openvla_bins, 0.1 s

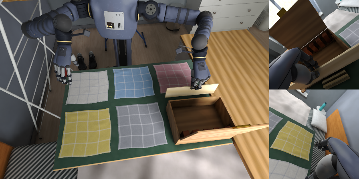R -297 -79 739, -1 58 82, -10 81 -58, 96, tips 15 -12 123, 21 106 124, 4 106 125, -13 107 122, -28 104 102. L 306 -18 801, 1 67 75, -12 -74 66, 0, tips 14 -40 125, 23 -55 126, 6 -55 125, -10 -41 57, -22 -41 52. Base. Camera 799, 0 -58 -82

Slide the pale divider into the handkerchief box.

128 128 128 128 128 128 255 128 128 128 128 128 128 128 128 128 128 128 128 128 128 128 129 127 122 131 128 129 0 128 128 128 128 128 128 128 128 128 128 128 128 128 128 128 128 128 128
